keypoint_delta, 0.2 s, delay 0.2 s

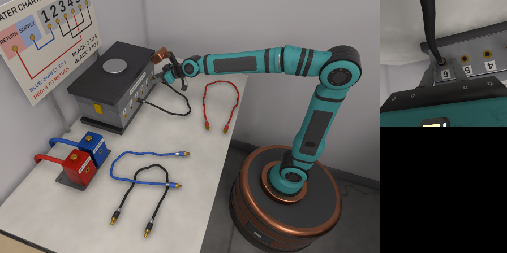R -123 742 936, -79 56 26, -31 0 -95, 40. Camera 821, 5 76 65, 100 -6 0

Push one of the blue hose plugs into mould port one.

R527455455479507451510507445
